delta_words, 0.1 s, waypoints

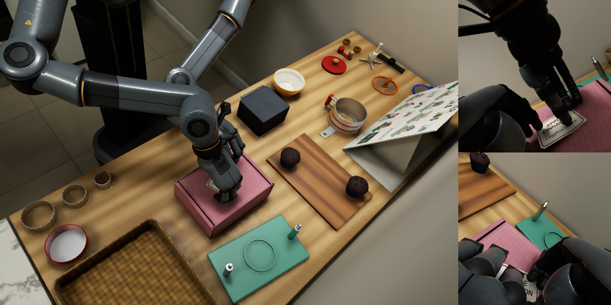R 74 724 401, -9 98 17, 71 18 -68, 26, tips 17 26 124, 26 69 125, 6 68 124, -14 68 121. L 78 720 464, 28 91 -31, -75 41 52, 25, tips 17 -26 123, 25 -67 124, 6 -68 124, -14 -67 121. Base. Camera 819, 11 82 56, 99 -13 0

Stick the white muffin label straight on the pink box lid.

R left 3 down 10 away 1 tipaway 1 tipleft 1 open 2t500499500i500500501m500504502r500501500 L right 3 down 2 near 2 tipaway 0 close 1t500501500i500500500m500499500r500500500 B500500500
